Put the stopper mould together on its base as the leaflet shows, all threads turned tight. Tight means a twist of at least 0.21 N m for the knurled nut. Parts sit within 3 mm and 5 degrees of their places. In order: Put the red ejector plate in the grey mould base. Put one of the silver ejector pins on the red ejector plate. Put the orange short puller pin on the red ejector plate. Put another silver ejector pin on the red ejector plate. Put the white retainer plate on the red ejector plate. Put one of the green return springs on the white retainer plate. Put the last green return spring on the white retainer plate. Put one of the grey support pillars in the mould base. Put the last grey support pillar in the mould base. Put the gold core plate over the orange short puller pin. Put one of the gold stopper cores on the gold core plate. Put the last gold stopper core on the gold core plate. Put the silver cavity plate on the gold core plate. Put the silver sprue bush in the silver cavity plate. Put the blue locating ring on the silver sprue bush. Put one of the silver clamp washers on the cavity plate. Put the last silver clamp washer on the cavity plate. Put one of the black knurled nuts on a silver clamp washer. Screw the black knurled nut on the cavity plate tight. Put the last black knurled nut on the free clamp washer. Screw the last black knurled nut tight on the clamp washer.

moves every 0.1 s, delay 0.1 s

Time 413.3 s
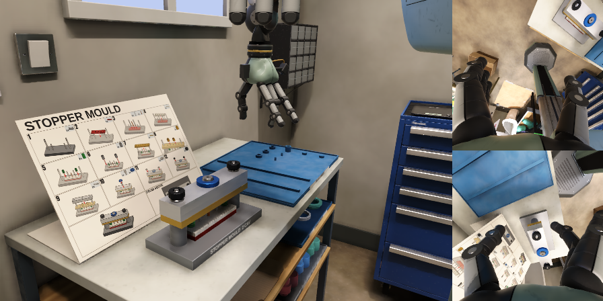C519 R521546460499600502565502424079t500451645i523602629m500548646r477599632e550445519 L510493346500600499516501599126t500576645i523426647m500426647r477426647e543407280

done
